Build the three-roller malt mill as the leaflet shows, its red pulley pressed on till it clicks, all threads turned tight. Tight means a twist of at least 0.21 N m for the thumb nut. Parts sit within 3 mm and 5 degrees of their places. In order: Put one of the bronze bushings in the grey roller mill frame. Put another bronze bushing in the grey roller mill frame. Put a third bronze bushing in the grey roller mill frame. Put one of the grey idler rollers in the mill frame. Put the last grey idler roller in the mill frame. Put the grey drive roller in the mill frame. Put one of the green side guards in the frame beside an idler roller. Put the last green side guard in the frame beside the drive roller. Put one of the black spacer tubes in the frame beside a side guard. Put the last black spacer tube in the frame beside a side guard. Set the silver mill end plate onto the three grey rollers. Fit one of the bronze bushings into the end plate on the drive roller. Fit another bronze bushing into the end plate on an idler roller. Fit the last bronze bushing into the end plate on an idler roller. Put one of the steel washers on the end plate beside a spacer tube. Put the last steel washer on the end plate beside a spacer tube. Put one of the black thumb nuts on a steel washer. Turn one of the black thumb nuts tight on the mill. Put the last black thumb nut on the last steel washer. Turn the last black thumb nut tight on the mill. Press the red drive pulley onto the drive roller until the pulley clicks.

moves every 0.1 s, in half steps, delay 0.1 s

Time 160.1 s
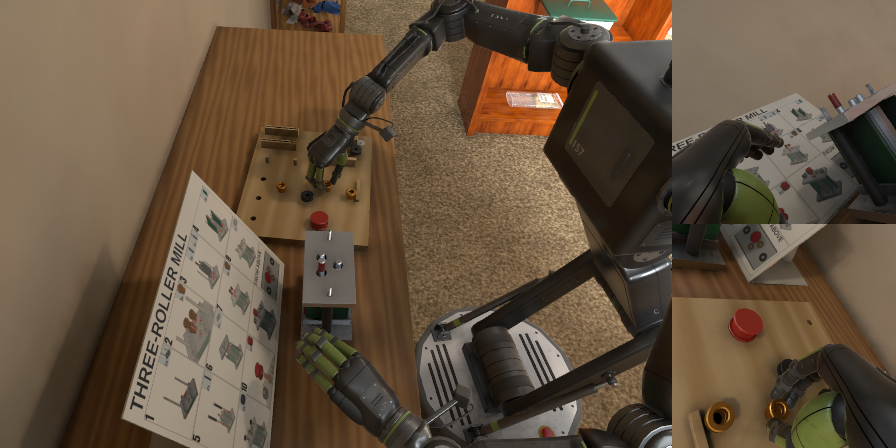C548 R501697458500600500418501443015t515532624i524562625m506562624r490540562l479540556e570624525 L503681338446560559548579463096t515512623i521394624m504394625r487393622l472396602e612666302

Rm500490496l500500498
hold
Rm500491496r500501497l500501498
hold
Rt501521492i499487495l500501498
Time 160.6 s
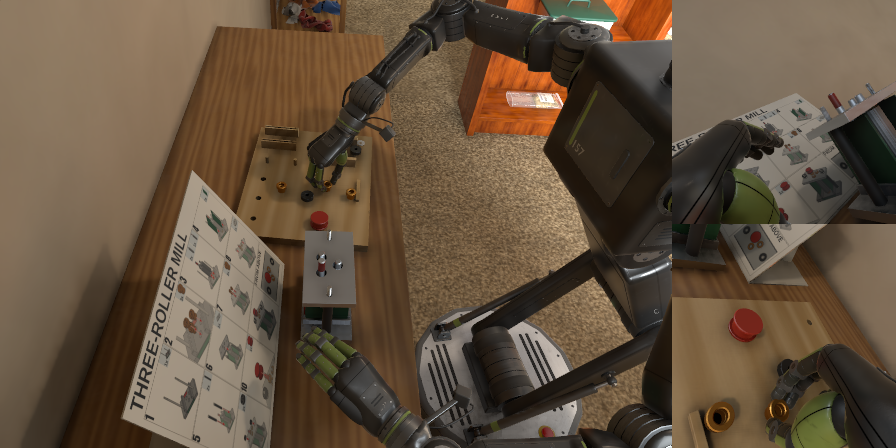C548 R501697458500600500418501443015t516532624i523562625m506562624r490540559l479540553e570624525 L503681338446560559548579463096t515512623i521394624m504394625r487393622l472396602e612666302

hold
Rr500501499l500501499
R503494500
R503476500t502523492i497488496r499502499
